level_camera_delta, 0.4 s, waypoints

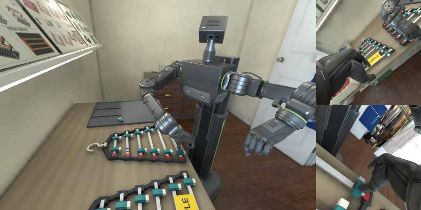R 156 482 545, 10 99 2, 97 -10 22, 37, tips 12 5 104, 12 73 105, 6 37 63, -8 33 55, -18 33 50. L 301 300 331, 0 100 0, 99 0 16, 14, tips 12 -21 105, 13 -58 105, 6 -36 62, -8 -34 55, -18 -33 50. Base. Camera 523, 2 42 91, 100 -4 0

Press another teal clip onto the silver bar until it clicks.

R500495500501500496497t501504501i500500500m500500500r500500500l500500500 L499500498500500500500t500500500i500500500m500500500r500500500l501500500 B500500500
